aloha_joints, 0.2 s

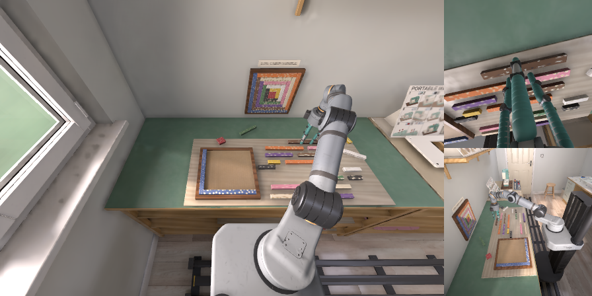R joints 39 -13 64 40 -26 90 -83, 637 -321 841, 0 1 -100, 50 -86 -1, 48. Torso joints 690. Base. Head 0 50. Camera 16 169 1519, 64 0 -77, 0 -100 0
[0.688, -0.231, 1.122, 0.703, -0.458, 1.579, -1.452, 0.38, 0.690, 0.000, 0.000, 0.000, 0.001, 0.881]

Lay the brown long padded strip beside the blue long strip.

[0.694, -0.238, 1.129, 0.714, -0.448, 1.556, -1.442, 0.21, 0.690, 0.000, 0.000, 0.000, 0.000, 0.881]
